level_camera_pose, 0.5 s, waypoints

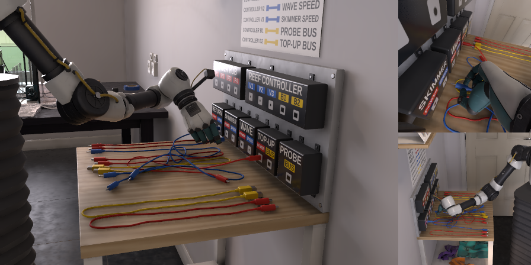R 57 329 1103, 47 88 10, 21 0 -98, 2, tips 19 34 107, 19 56 108, 7 46 62, -10 44 56, -22 41 51. Base. Camera 373, 0 26 97, 100 -1 0
R514582526547588510521500402002t500500500i500500500m500500500r500500500l500500500 B500500500

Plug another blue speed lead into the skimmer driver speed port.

R518581527546588513527500404000t501506497i501494497l500500501
